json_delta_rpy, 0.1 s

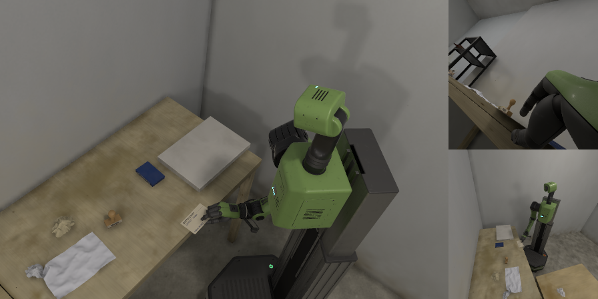R 292 -182 5, 86 5 -51, 51 7 86, 13, tips 15 27 124, 15 66 125, 6 44 74, -10 40 66. Camera 498 703 1498, -16 -64 -75, -99 12 12

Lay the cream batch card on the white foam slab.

{"arm": {"grip": 0.07, "thumb": {"thumb_x": -0.4, "thumb_y": 2.1, "thumb_z": 0.3}}}
